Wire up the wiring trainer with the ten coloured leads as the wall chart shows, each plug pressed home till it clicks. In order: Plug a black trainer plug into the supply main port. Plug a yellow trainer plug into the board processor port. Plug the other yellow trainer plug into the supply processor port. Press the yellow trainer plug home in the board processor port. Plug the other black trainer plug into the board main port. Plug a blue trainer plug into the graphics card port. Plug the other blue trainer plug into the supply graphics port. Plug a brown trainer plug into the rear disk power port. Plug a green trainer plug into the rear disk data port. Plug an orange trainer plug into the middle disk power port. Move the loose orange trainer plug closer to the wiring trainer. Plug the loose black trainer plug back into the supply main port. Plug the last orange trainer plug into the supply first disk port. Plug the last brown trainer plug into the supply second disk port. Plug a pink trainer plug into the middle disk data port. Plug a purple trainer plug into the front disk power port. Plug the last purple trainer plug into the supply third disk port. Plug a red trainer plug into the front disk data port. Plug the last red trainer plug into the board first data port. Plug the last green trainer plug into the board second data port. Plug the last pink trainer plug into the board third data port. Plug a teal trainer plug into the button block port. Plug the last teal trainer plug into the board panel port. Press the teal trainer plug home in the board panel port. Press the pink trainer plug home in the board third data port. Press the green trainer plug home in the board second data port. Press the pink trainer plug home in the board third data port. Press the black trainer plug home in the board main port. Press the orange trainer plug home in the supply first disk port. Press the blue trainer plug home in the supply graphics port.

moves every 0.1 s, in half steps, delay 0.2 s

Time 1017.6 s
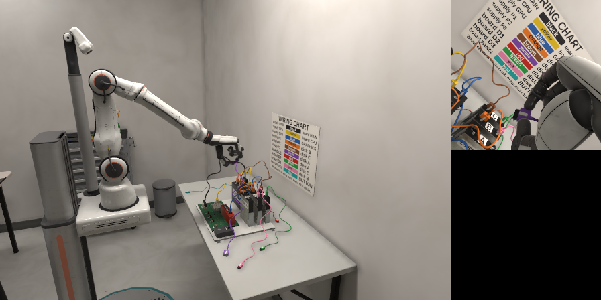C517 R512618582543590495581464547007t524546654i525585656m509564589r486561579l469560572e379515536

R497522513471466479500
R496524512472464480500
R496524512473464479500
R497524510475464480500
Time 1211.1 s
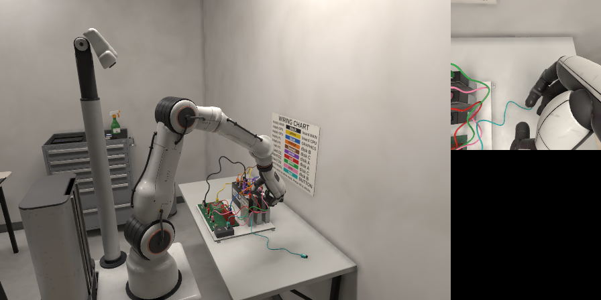C517 R541645535462586535587546483016t524540655i524593657m509562605r486557594l470555585e466534449

R528510484481546505500
R528512484480546502500
R526514483480544499500
R527516486480544497500
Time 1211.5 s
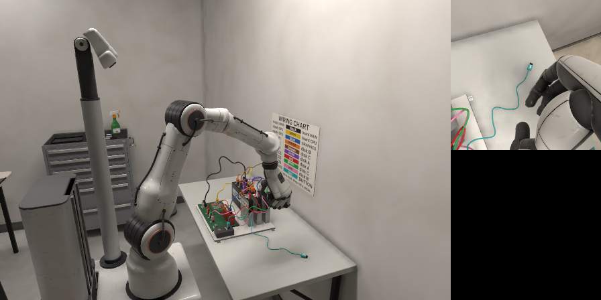C517 R549647531469588537572547449016t524540655i524593657m509562605r486557594l470555585e471537455

R527518486481544495500
R526518487481544492500
R526522487480544489500
R524524489480544487500
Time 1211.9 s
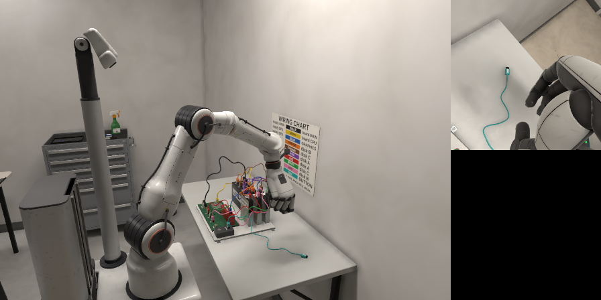C517 R556651528482593533550537422016t524540655i524593657m509562605r486557594l470555585e477542462

R524528489480542484500
R523528490481542482500
R522530492481542479500
R523532490482540478500
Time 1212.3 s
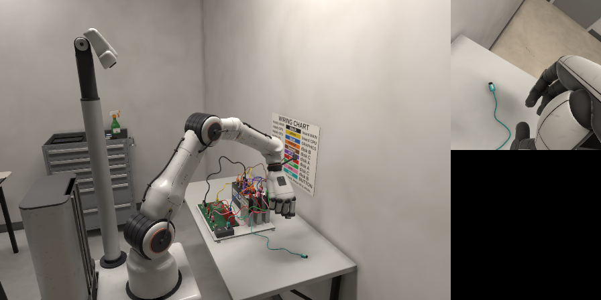C517 R563656525500598522524521405016t524540655i524593657m509562605r486557594l470555585e483550471

R522536492482540478500
R522536492481538475500
R522540495484538472500
R522542495485536470500
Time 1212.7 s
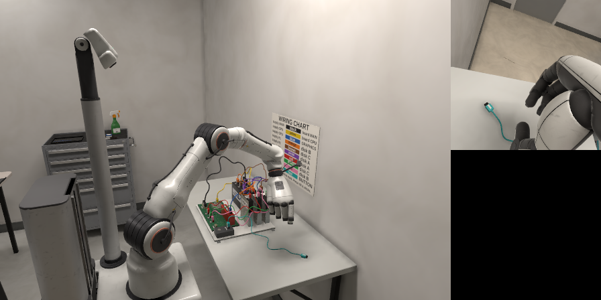C517 R569663522520598505495507400016t524540655i524593657m509562605r486557594l470555585e489561480

R523544493487534472500
R523550493488532473500
R529562492494520482500
R533572493498510493500
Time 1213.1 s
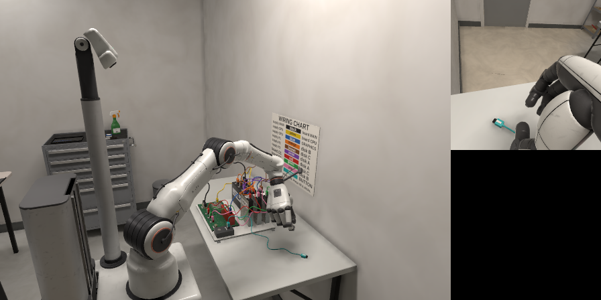C517 R574670521536592488471499404016t524540655i524593657m509562605r486557594l470555585e495577489

R531562494501504498500
R522550495
R515534497
R508522499503500500500
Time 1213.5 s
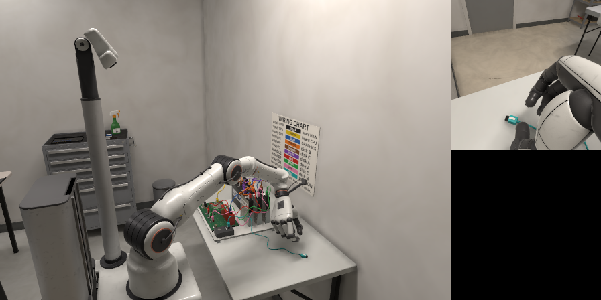C517 R582685519543587478456499410016t524540655i524593657m509562605r486557594l470555585e501595493

R506510499
R501502498
R498496499501498498500
R498496499
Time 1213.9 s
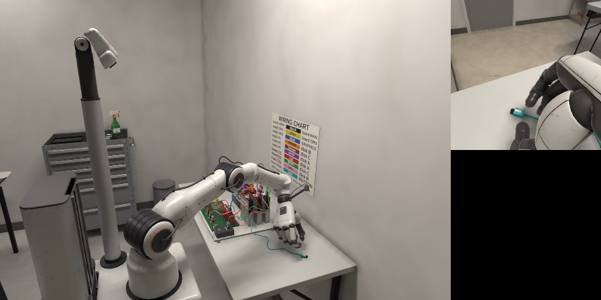C517 R584691519543588478456499410016t524540655i524593657m509562605r486557594l470555585e502600493

hold
R499500494
R499504482
R499510469
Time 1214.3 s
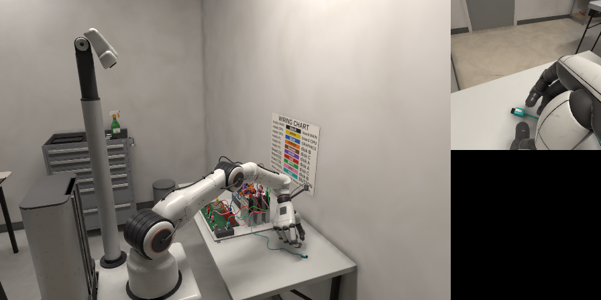C517 R584691519544587479456500410016t524540655i524593657m509562605r486557594l470555585e502600493

R500522464
R499532469
R499534479
R499530489
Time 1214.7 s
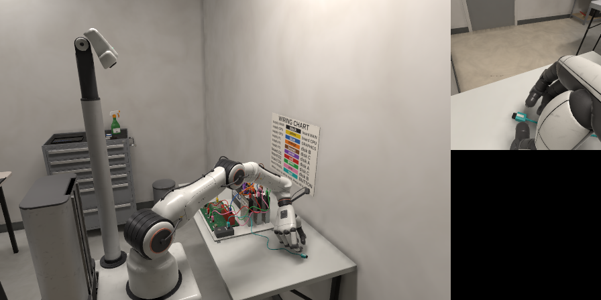C517 R584693515544587479456500410016t524540655i524593657m509562605r486557594l470555585e503596492

R498522496
R497516498
R497510498
R500504497
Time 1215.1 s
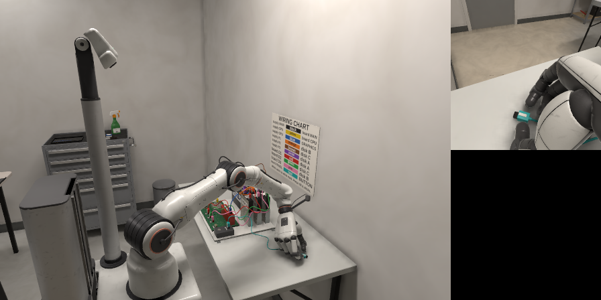C517 R585701511544587479456500410016t524540655i524593657m509562605r486557594l470555585e504599491

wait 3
R498502499
R498504499
hold
R498504496i499499500
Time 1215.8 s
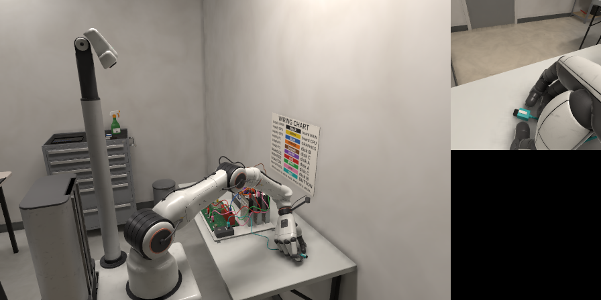C517 R585703511544587479456500410016t524540655i525593656m509562605r486557594l470555585e504600491

hold
hold
R497500498t500503500i500498500
R497498498t500505500i501496500
Ri501496500
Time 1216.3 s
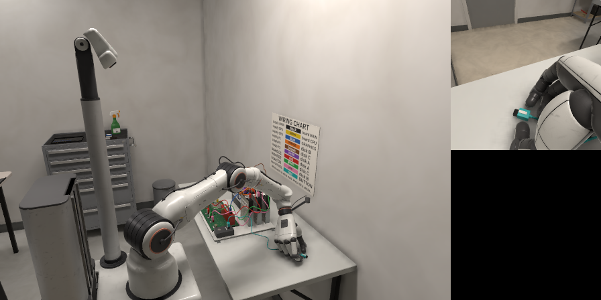C517 R585703511544587479457500410015t525540654i524592656m509561605r486557594l470555585e504600491

Ri500496500
Rt499502500i500496500
Ri500496500
Rt499502500i500495500
Rt500503500i501495500
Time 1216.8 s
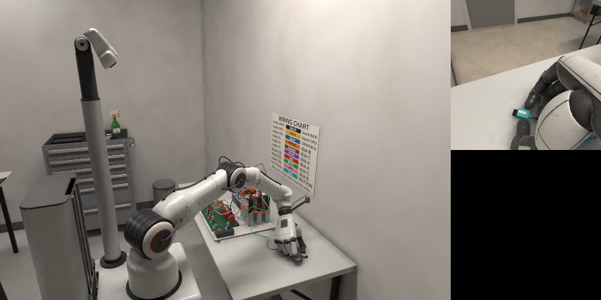C517 R584703511544587479456500410008t525545654i525588656m509561605r486557594l470555585e504599491

Rt500503500i501495500
Rt500503500i501495500
Rt500501499i500497498
Rt501508496i501492495m500500497r500501497l500501497
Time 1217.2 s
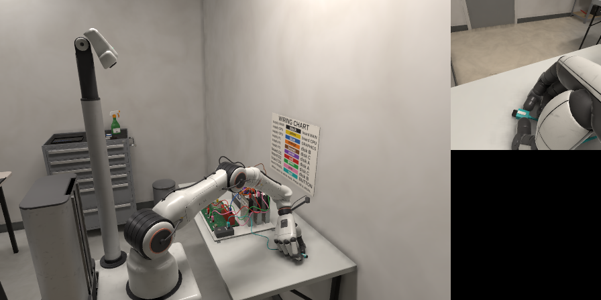C517 R584703511544587479456500410003t525548654i526583657m509561605r486557594l470555585e504599491

R500500497t501514493i502487492m500500495r500500496l501500496
Rt501510496i501491496r500500496l501501496
R500494497t501506498i501494497m500500495r500500496l501501496
R497482498502498501500m500500496r500500496
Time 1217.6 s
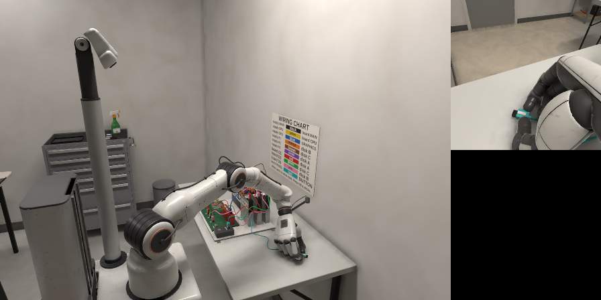C517 R584703511544587479456500410001t525549653i526581656m509562602r486557591l470556582e504600491

R494466501503494505500m500500496r500501496l500501497
R490442503507486511500m500500496r500501496l500501497
R486426502511478519500t501508497i502492496m500500496r500501496l500501497
R483426502516470525500t501510496i502490495m500500496r500501496l500501497
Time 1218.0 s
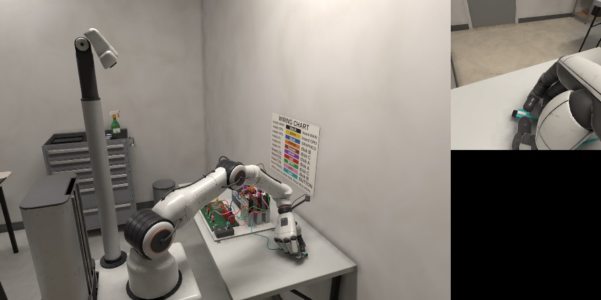C517 R584700512543588481458500409001t525549654i526581656m509562597r486557586l470557578e503595491

R483436505519464528500t501512495i502488494m500501496r500501497l500501497
R485444506519462528500t501514494i502487493r500502498
R485450506519462525500t502515493i503485492m500502498r499502498
R484452508520460523500
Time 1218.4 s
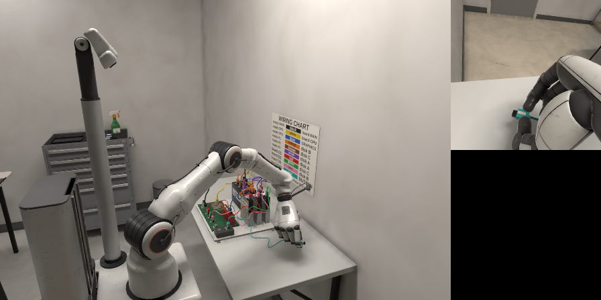C517 R580686514530595499479505402001t525549654i526581656m509562591r486558582l469559574e499575484

R482454506519458521500t502517493i503483491m500501499r499502499
R483458505519458518500
R484460508520456516500
R483462509521456512500
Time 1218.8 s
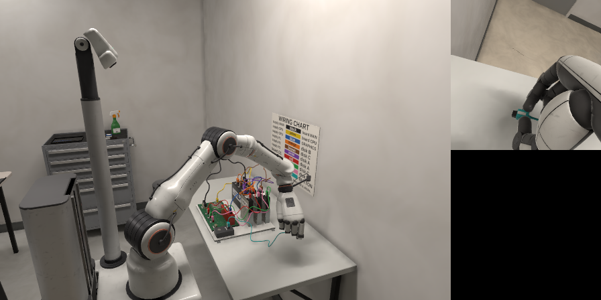C517 R576676517510598519508518402002t524550654i526581656m509564589r486560580l469559573e494561475

R481462508521456509500
R481464508521454506500
R483466509520452503500
R480468512518452499500
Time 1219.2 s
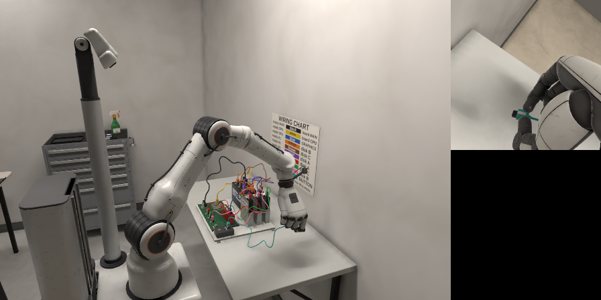C517 R572669520494595532533532411001t524550654i526581657m509564589r485561580l469559573e488551466

R478468511517454498500
R477468513517454495500
R479472514516454492500
R476474514514452488500
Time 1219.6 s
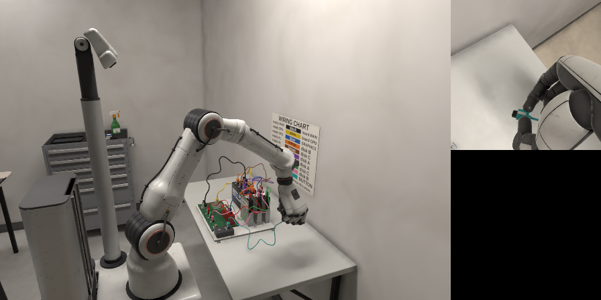C517 R566661523478589539564544437001t524550654i526581657m509564589r485561580l469559573e482544459

R476474514514452486500
R475476516512454482500
R475478516511456480500
R474480517509456479500
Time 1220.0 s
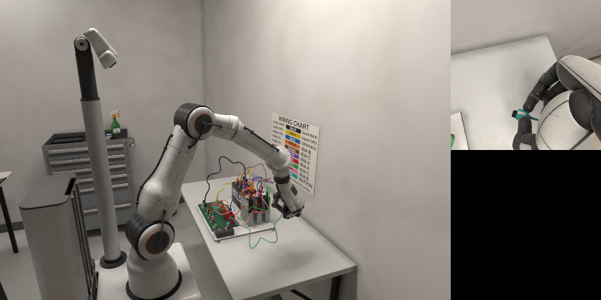C517 R561656527470587539585543469001t524550654i526581657m509564589r485561580l469559573e476539453

R474480517509458476500
R471482518506458474500
R468482518504460470500
R465484521502462468500
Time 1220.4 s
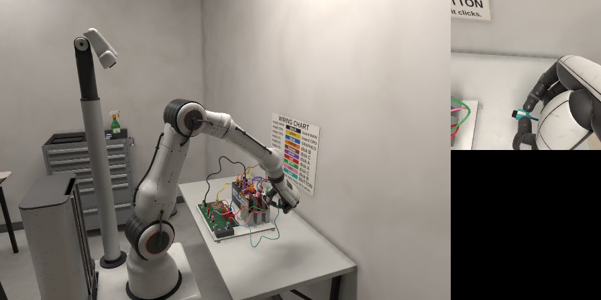C517 R555652530472590534596529502001t524550654i526581657m509564589r485561580l469559573e470535449

R463484521502464468500
R454486525503466464500
R449488526504468463500
R442492528505468461500
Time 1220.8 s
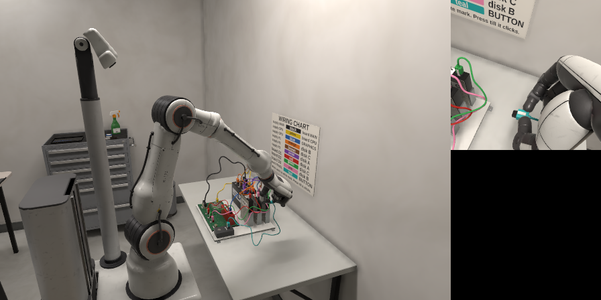C517 R550649534483594529596509528001t524550654i526581657m509564589r485561580l469559573e462532445

R438496533505468461500
R434500535504468460500
R437502531501466460500
R443506526494468462500
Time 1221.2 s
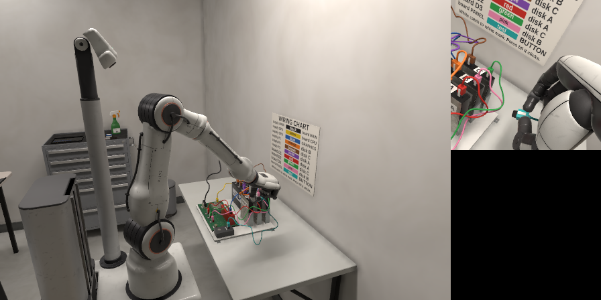C517 R539647540507595529582477553001t524550654i526581657m509564589r485561580l469559573e455530441

R450508524490468461500
R455510521487470459500
R457512519485472460500
R455512518483474461500
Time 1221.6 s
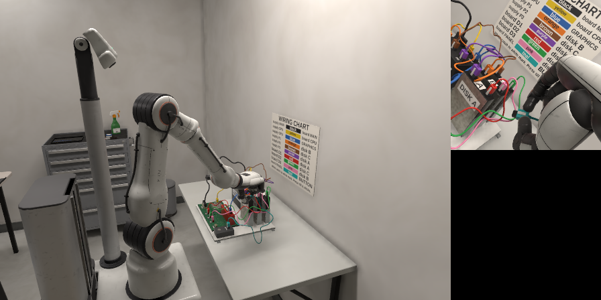C517 R529648546530591530556458572001t524550654i526581657m509564589r485561580l469559573e452530442

R455516518481474459500t502515493i503484491
R458516518480476458500t502514494i503485492r500501499l500501499
R456520516480476458500t502515493i503484491
R455522518478478457500t502514494i503485492
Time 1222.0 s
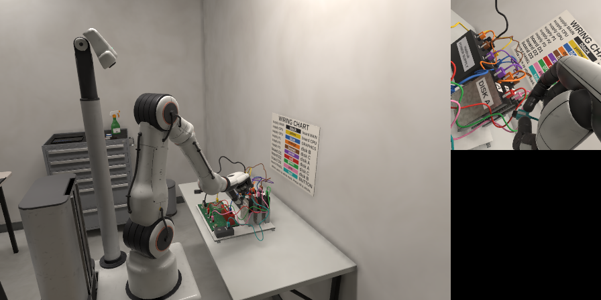C517 R520650550552581526526455586001t524550654i526581657m509564589r485561580l469559573e452531445

R454524520478478457500t502515493i503484491
R451528520477478459500t502511495i502488493m500500499r500500499
R450532521476478460500t502508497i502491495
R442544525476478463500t502507497i502492496
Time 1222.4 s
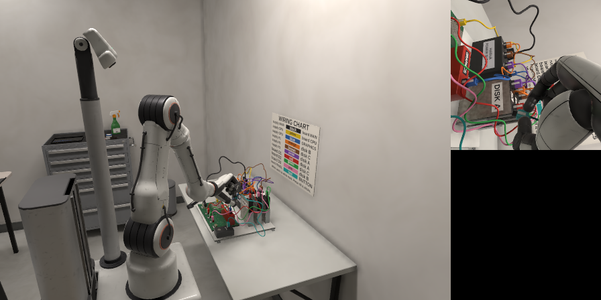C517 R512654555572565524498467594001t524550654i526581657m509564589r486562579l468560572e452533454

R432558531476476469500t502508497i502491496
R431572532479480481500t501507497i501492496
R438582530484484495500t501508497i501491496m500500501
R456578524488488503500
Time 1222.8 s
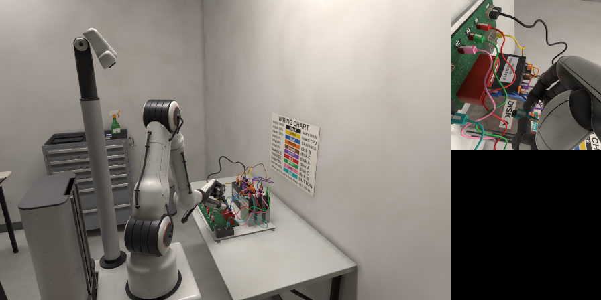C517 R500663561584547527476488596002t525550654i526581657m509564588r486562579l468560571e450538469

R473570514489492504500t501510496i502489495r500500501
R487552507492496504500t501512495i502488493l501499501
R495538503t502514494i503486492
R499524502498498503500t502515493i503485491
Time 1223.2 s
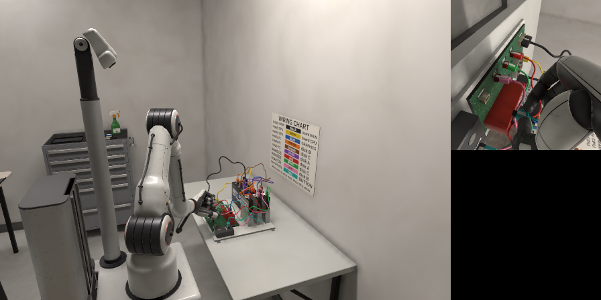C517 R489680566583547529468500595002t525550654i526581657m509564589r486561579l468560572e447547484

R500516500i503485492r499500499
R498510499499498502500t501512495i502488493
R498506499t501508497i502492495m500500499l500501499
Rt501507497i502492496
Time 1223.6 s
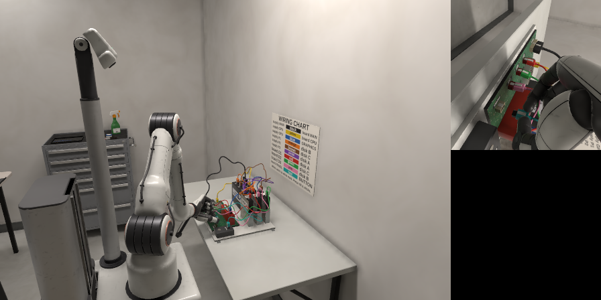C517 R489686567583549528467502594001t525550654i526581657m509564589r486561580l469559572e447551488

R501500498
hold
hold
R498500499
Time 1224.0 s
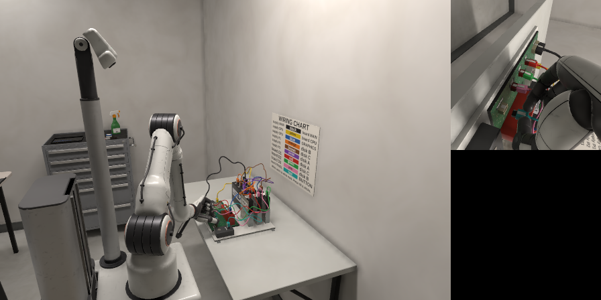C517 R488687567582549529466502594002t525550654i526581657m509564588r485561579l468560572e448552489

R497504498500498500500
R495508496
R495510496498498499500
R497508498
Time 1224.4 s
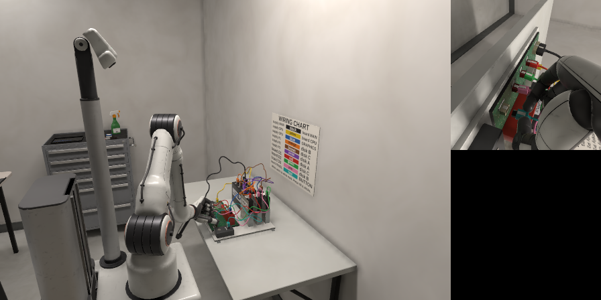C517 R488688567582549529465502594002t525550654i526581657m509564588r485561579l468560571e448552489

R498506499
R501504498
R501502498
R501504498
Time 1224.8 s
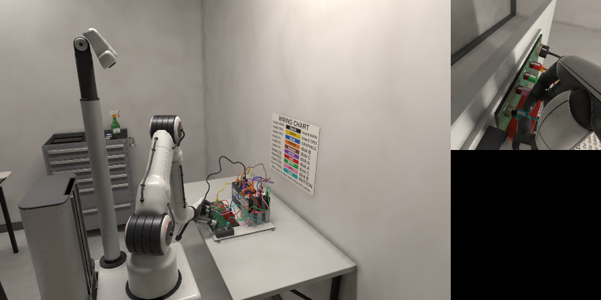C517 R487690567582549529465503594002t525549654i526581657m509564588r485561579l468560571e447554491

hold
hold
hold
hold
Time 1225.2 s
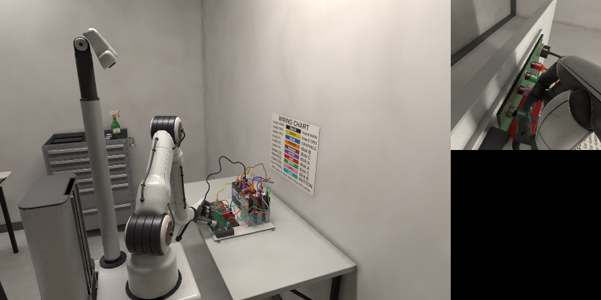C517 R488691567582549529465503594002t525549654i526581657m509564588r485561579l468560571e448554491

R500496497
R500494497
R501494498
R500496500
R500496500500500503500
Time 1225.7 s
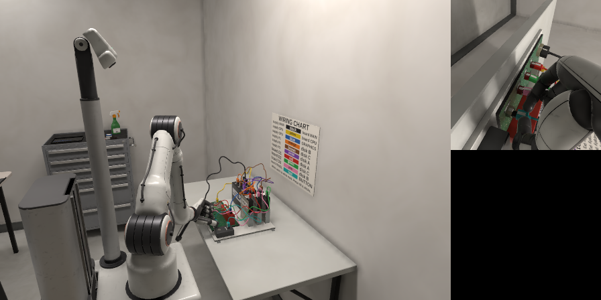C517 R487690567582549529465503594002t525549654i526581657m509564588r485561579l468560571e448554491

R500498500501500506500
hold
R498500499
R498502499
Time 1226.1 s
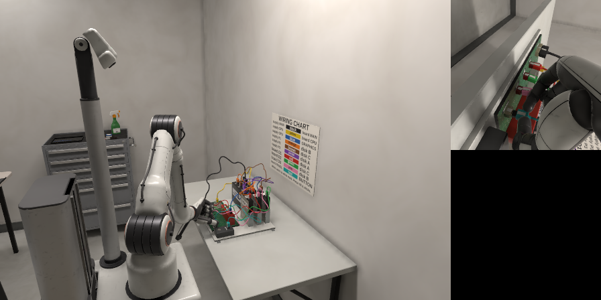C517 R487690567582550529465503594002t525549654i526581657m509564588r485561579l468560571e448553490

R500504497
hold
R500502497t502508497i501491495m500500501l501499501
Rt502510496i501489494
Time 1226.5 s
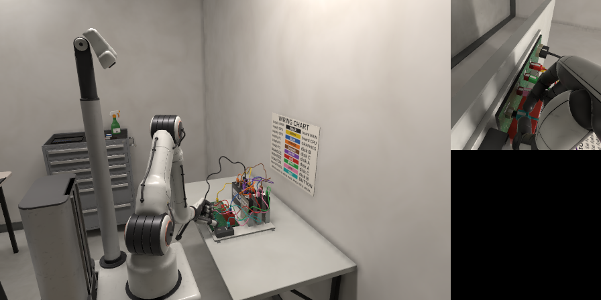C517 R487691567581551529465502594002t524549654i526581657m509564588r485561579l468560571e448554491

Rt502512495i502488493
Rt503514494i503486492
Rt503515493i503485491
R501500498t503517492i503483490
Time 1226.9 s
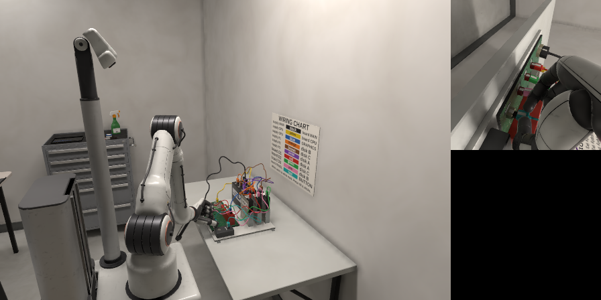C517 R487691567581551529465502594002t524549654i526581657m509564589r485561579l468559572e448554491

hold
R502500497
hold
R502500497
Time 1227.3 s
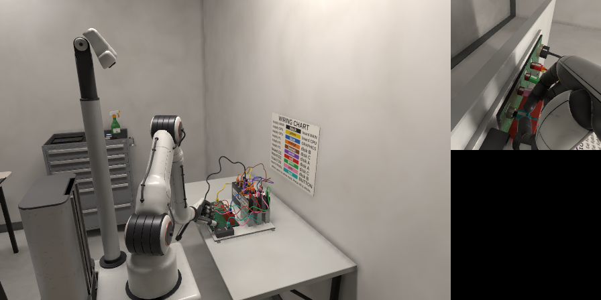C517 R487691567581551529465502594001t524550654i526581657m509564589r485561579l468559572e448554491

R502502497500500503500
hold
R502502497
hold
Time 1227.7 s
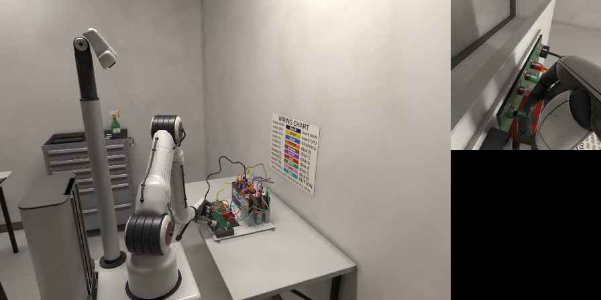C517 R487691567581551529465502594001t525550654i526581657m509564589r485561579l468559572e448554491

hold
R502504497
R504508498502500501500
R504510498
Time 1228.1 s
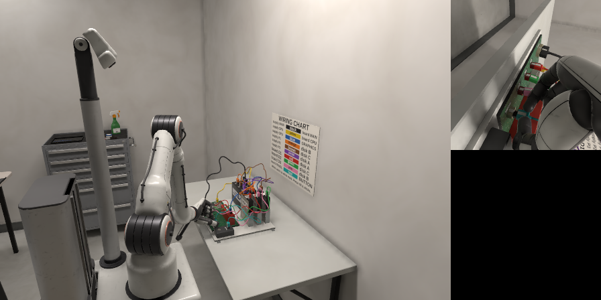C517 R488691567580552530465501593001t525550654i526581657m509564589r485561579l468559572e449554491

R505512497500500503500
R505514497
R505514497
R505514494
